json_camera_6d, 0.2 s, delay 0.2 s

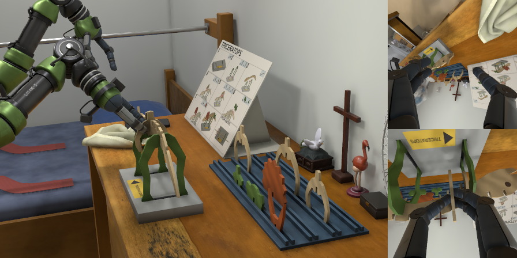R -127 -5 1355, 64 62 46, -32 -33 89, 0, tips 0 -9 145, 12 9 146, -12 8 146. L -257 -178 1579, 38 92 -9, 47 -10 88, 79, tips 0 49 145, 12 -48 147, -12 -47 147. Base. Camera 593, -4 -95 -32
{"right": {"position": [-0.127, -0.005, 1.355], "rotation": [-0.699, 0.715, 0.014, -0.322, -0.332, 0.887], "gripper": 0.000, "thumb": [0.000, -0.009, 0.145], "index": [0.012, 0.009, 0.146], "middle": [-0.012, 0.008, 0.146]}, "left": {"position": [-0.257, -0.178, 1.579], "rotation": [-0.798, 0.380, 0.467, 0.465, -0.103, 0.879], "gripper": 0.079, "thumb": [0.000, 0.049, 0.145], "index": [0.012, -0.048, 0.147], "middle": [-0.012, -0.047, 0.147]}, "base": [0.000, 0.000, 0.000]}

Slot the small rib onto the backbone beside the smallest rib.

{"right": {"position": [-0.127, -0.004, 1.355], "rotation": [-0.701, 0.713, 0.013, -0.321, -0.332, 0.887], "gripper": 0.008, "thumb": [0.000, -0.014, 0.144], "index": [0.012, 0.014, 0.146], "middle": [-0.012, 0.013, 0.145]}, "left": {"position": [-0.257, -0.178, 1.579], "rotation": [-0.798, 0.380, 0.468, 0.465, -0.104, 0.879], "gripper": 0.080, "thumb": [0.000, 0.049, 0.145], "index": [0.012, -0.048, 0.147], "middle": [-0.012, -0.048, 0.147]}, "base": [0.000, 0.000, 0.000]}
